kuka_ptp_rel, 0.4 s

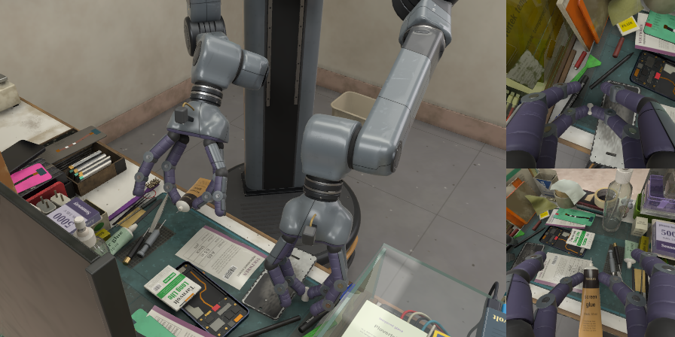R joints -10 2 -10 117 -24 -73 127, 613 -311 110, 60 -30 -74, -46 -89 -1, 144, tips 22 -85 177, 22 79 177, -22 22 177, -22 -21 177. L joints 64 -2 -73 34 -124 53 -79, 803 -118 36, 38 -18 -91, -44 -90 -1, 31, tips 22 25 176, 22 -25 176, -22 -11 171, -22 9 171. Torso joints 687. Camera 1274 -262 693, -78 10 -62, 12 99 0

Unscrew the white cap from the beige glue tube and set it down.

R: PTP_REL {A1 2.12, A2 -1.41, A3 -0.41, A4 -1.93, A5 -2.51, A6 -2.83, A7 1.94}
R: GRIP(143.9)
L: PTP_REL {A1 -0.01, A2 -0.68, A3 0.17, A4 -1.28, A5 0.12, A6 -0.44, A7 -0.61}
L: GRIP(32.0)
